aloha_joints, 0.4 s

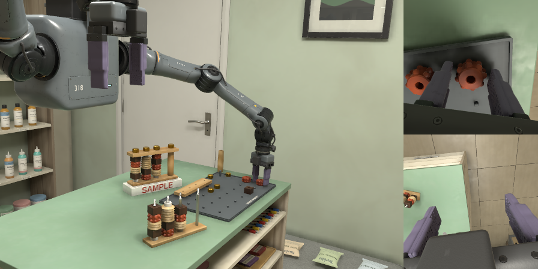R joints -30 147 25 78 -81 50 110, 511 -428 515, 0 0 -100, 0 -100 0, 94. L joints 76 53 -125 44 -49 24 -21, 476 621 29, 0 0 -100, 91 -41 0, 51. Torso joints 656. Base. Camera 926 -977 563, -41 89 -20, 90 43 4
[1.327, 0.919, -2.176, 0.775, -0.856, 0.420, -0.364, 0.54, -0.520, 2.565, 0.437, 1.364, -1.422, 0.868, 1.924, 1.00, 0.656, 0.000, 0.000, 0.000]

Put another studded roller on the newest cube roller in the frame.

[1.327, 0.919, -2.176, 0.775, -0.856, 0.420, -0.364, 0.00, -0.520, 2.565, 0.437, 1.364, -1.422, 0.868, 1.924, 1.00, 0.656, 0.000, 0.000, 0.000]
